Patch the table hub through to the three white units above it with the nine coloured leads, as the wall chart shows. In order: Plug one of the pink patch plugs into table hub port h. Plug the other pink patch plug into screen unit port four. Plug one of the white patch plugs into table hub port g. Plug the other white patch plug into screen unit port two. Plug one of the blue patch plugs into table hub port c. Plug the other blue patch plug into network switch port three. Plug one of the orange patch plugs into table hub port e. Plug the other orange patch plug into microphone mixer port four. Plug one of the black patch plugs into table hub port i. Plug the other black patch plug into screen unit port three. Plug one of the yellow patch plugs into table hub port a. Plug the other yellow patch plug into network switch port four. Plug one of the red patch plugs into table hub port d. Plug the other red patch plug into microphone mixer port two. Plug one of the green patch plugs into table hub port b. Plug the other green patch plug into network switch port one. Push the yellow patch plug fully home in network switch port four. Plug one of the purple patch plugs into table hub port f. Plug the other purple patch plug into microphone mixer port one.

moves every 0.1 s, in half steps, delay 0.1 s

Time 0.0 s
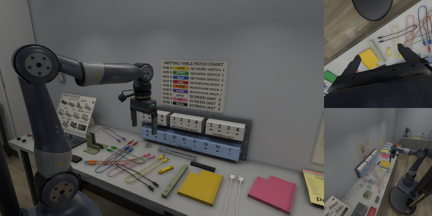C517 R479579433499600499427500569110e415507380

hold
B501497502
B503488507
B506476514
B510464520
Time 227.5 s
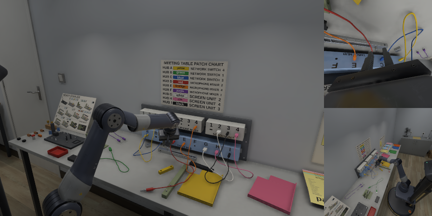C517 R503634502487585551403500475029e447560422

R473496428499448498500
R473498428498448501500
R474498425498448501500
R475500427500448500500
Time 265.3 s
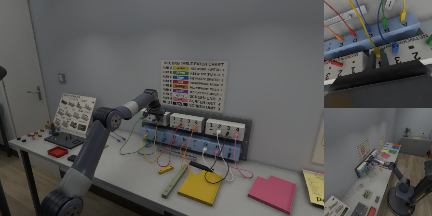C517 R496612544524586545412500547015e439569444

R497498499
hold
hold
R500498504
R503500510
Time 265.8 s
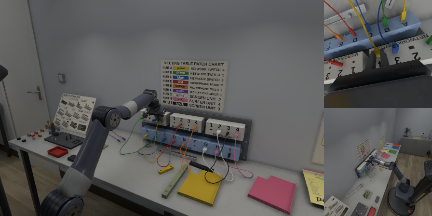C517 R496612544525585546412501547015e438569444

R507500515
R509502518
R511504522
R511504526
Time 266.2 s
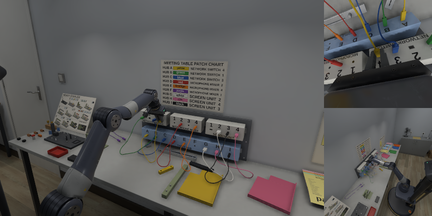C517 R496612544524586545412500547015e440571446

hold
hold
R504502511
R500498500
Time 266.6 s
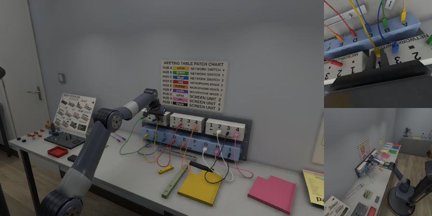C517 R496612544524587544412500547015e440572447

R498498497
hold
hold
R500496500
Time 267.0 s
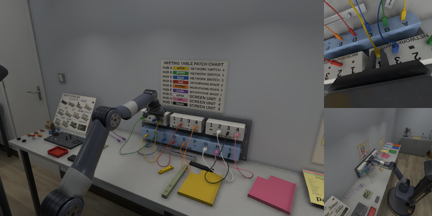C517 R496612544525585546412500547015e439569444

R501496502502500499515
hold
R500498500
hold
R499496494
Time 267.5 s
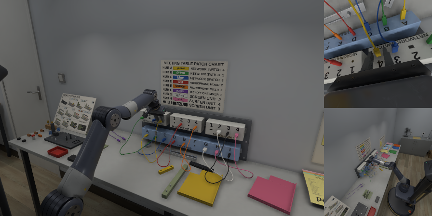C517 R496612544525585546412501547030e439569444

R491476482500504500500
R485460467500510500500
R478464452501526502500
R477482446501544502500
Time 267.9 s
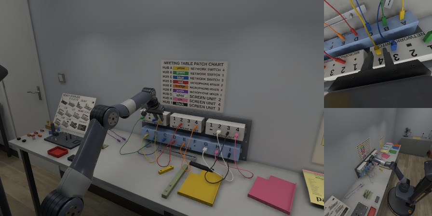C517 R494607540528585545415500552030e434563439

R480492451500552500500
R484498458500554500500
R487500463500554500500
R488500468500554500500
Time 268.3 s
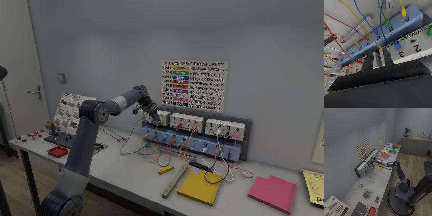C517 R490606530543585531441500581030e428559435

R488498472500554500500
R491500473500554500500
R492500475500548500500
R493500481501538502500
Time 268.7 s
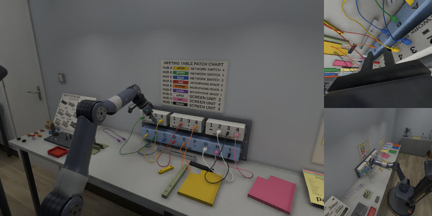C517 R487606524552585512477500597030e426560439

R496498489501522502500
R499498494500508500500
hold
hold
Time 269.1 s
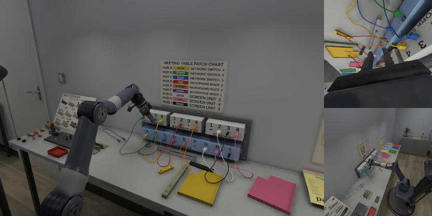C517 R487606522553585505491500600030e426561440

hold
hold
hold
R501500497
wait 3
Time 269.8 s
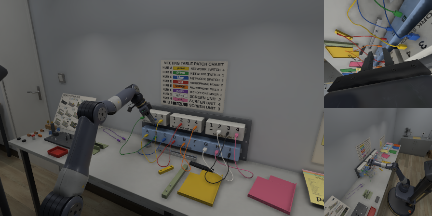C517 R487606522553585505491500600030e426561440

B500502500
B500510500
B501522499
B501534499
B501543499
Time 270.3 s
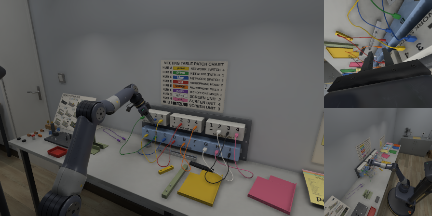C517 R482606525553585505491500600030e418561444

B501550499
B501557499
B501563498
B502566498
